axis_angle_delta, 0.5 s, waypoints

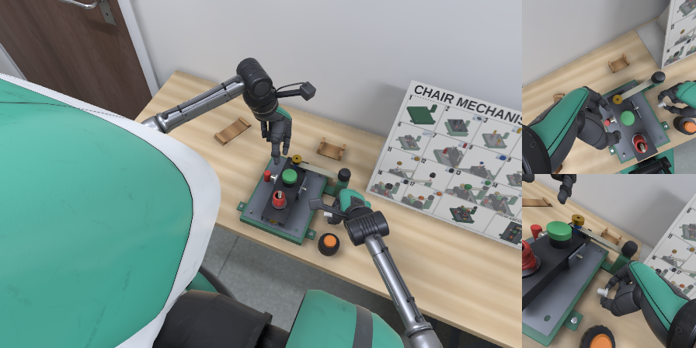R 451 -154 837, -2 25 -97, 100 8 0, 6, tips 15 33 125, 16 63 125, 6 44 67, -10 40 60, -21 39 54. L 491 6 955, -48 -26 -84, -87 0 50, 28, tips 15 -17 124, 15 -77 125, 6 -43 74, -10 -40 66, -21 -39 60. Base. Camera 9 -166 1664, 49 23 -84, 41 -91 -1

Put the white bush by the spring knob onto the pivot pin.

right position: 1.0 1.6 2.9; rotation: 0.55 -0.83 -0.06 10.2; gripper: 0.0; thumb: 0.1 1.1 -0.4; index: 0.2 -1.2 -0.3; middle: 0.0 0.1 -0.4; ring: -0.1 0.2 -0.3; little: 0.0 0.1 -0.2
left gripper: 2.9; thumb: 0.0 0.0 0.0; index: 0.0 0.0 0.0; middle: -0.1 0.0 -0.1; ring: 0.0 0.0 0.0; little: 0.0 0.0 0.0
base: 0.0 0.0 0.0
